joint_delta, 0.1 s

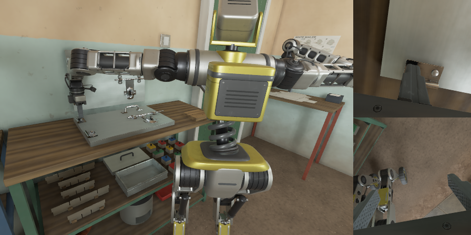R joints 120 89 -96 127 -75 109 -140, 292 -362 255, 0 0 -100, 0 -100 0, 110. L joints 45 90 -68 60 102 -70 -83, 291 679 48, 0 0 -100, -78 -62 0, 0. Torso joints 382. Base. Camera -603 198 415, 93 -4 -36, -2 -100 6

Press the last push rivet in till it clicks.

R500496500500501500504500 L489484493481508516490500 B500500500
